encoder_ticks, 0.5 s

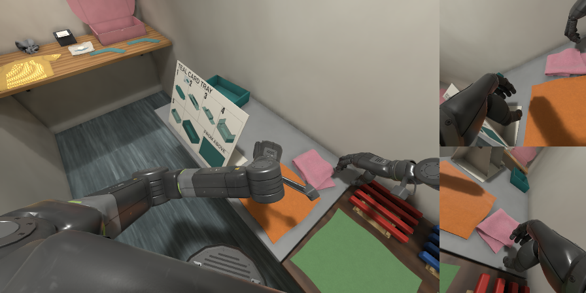R joints 48 69 -67 89 105 -37 -45, 472 -349 876, 7 7 -100, 70 71 10, 42, tips 15 19 124, 21 76 125, 4 76 125, -13 75 121, -28 77 109. L joints 40 7 -70 116 -9 -101 60, 402 -55 953, 28 4 -96, -95 15 -27, 40, tips 15 -19 124, 21 -74 125, 4 -75 125, -13 -75 121, -27 -76 109. Torso joints 359. Base. Head 14 52. Camera 67 15 1443, 59 15 -79, 24 -97 0
2596,2829,1285,3058,3246,1624,1541,42,15,19,124,21,76,125,4,76,125,-13,75,121,-28,77,109,2507,2133,1247,3365,1949,899,2726,40,15,-19,124,21,-74,125,4,-75,125,-13,-75,121,-27,-76,109,359,0,0,2048,2208,2640

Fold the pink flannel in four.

2577,2823,1319,3010,3327,1604,1433,43,15,18,124,21,76,125,4,76,125,-13,77,121,-28,78,109,2507,2134,1247,3365,1949,899,2726,40,15,-20,124,21,-74,125,4,-74,125,-13,-75,121,-27,-77,109,359,0,0,2048,2208,2640
